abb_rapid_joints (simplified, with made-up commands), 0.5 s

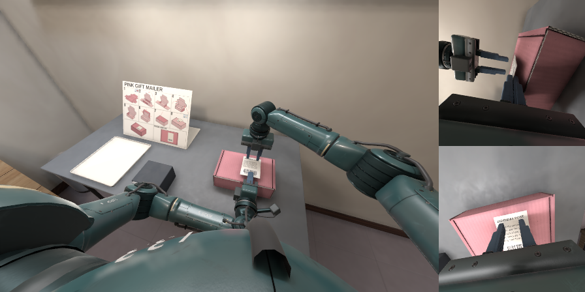R joints 74 8 -80 63 72 -89 55, 542 -20 108, 1 0 -100, -3 -100 0, 30. L joints 38 14 -94 101 -44 -89 5, 451 -19 93, 99 -3 -15, -15 0 -99, 0. Torso joints 383. Base. Head 14 44. Camera 109 20 564, 70 17 -69, 24 -97 0
T_ROB_R: MoveAbsJ [73.6,7.7,-79.7,62.9,71.7,-89.5,55.4], v10, fine, tool0;
T_ROB_R: g_MoveTo 29.9;
T_ROB_L: MoveAbsJ [38.4,13.9,-94.2,100.5,-44.2,-88.8,5.5], v10, fine, tool0;
T_ROB_L: g_MoveTo 0.0;
Set_torso [382.5];
Set_base [0.0,0.0,0.0];
Set_head [13.8,44.0];

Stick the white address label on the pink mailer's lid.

T_ROB_R: MoveAbsJ [72.0,7.0,-81.5,60.7,71.1,-86.3,54.5], v50, fine, tool0;
T_ROB_L: MoveAbsJ [38.4,13.9,-94.2,100.2,-44.2,-88.5,5.8], v10, fine, tool0;
Set_base [0.0,0.1,0.0];
Set_head [13.6,44.0];
